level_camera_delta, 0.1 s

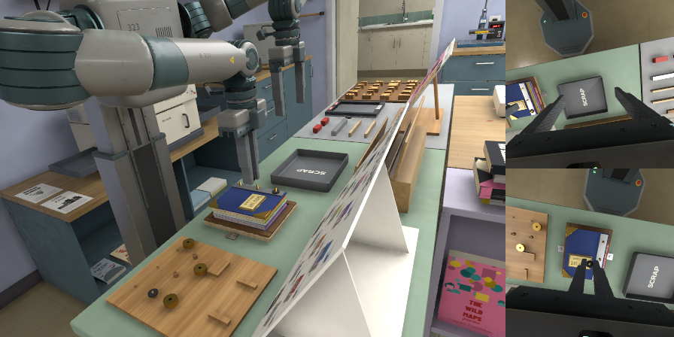R -41 328 660, 0 100 0, 49 0 87, 17. L 84 240 921, 0 100 1, 55 -1 84, 121. Camera 431, -5 42 90, 99 11 0

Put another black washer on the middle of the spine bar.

R517503523500501500483 L500500500
